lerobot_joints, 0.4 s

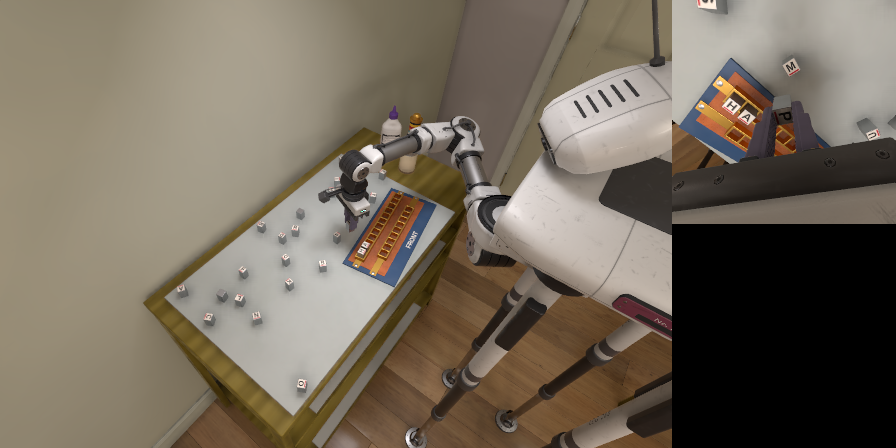R joints 53 98 -79 126 103 -94 5, 616 70 102, 1 0 -100, 93 -37 1, 19. Torso joints 687. Base. Camera 191 680 967, 40 -51 -76, -78 -63 1
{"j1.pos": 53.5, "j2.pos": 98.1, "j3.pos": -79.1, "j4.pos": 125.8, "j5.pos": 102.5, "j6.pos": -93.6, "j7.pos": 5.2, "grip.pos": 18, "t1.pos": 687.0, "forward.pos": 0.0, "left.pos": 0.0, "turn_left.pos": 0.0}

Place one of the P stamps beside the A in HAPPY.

{"j1.pos": 58.9, "j2.pos": 94.2, "j3.pos": -77.2, "j4.pos": 135.6, "j5.pos": 102.2, "j6.pos": -95.9, "j7.pos": -18.8, "grip.pos": 0, "t1.pos": 687.3, "forward.pos": -0.2, "left.pos": -0.1, "turn_left.pos": 0.0}
